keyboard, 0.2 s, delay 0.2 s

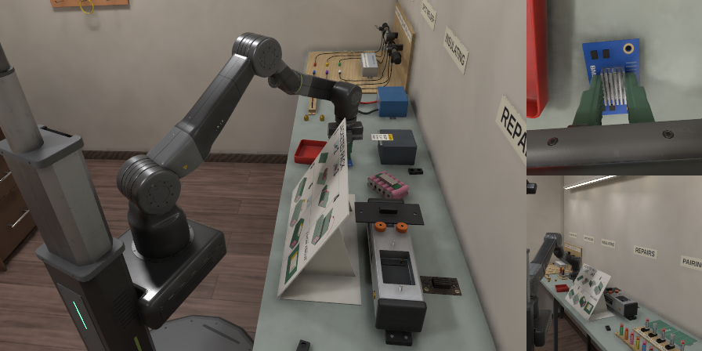R 231 764 1230, 0 100 0, 100 0 -3, 21. Base. Camera 787, -4 56 83, 100 6 0

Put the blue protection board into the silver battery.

> d5 r47 s11 x20
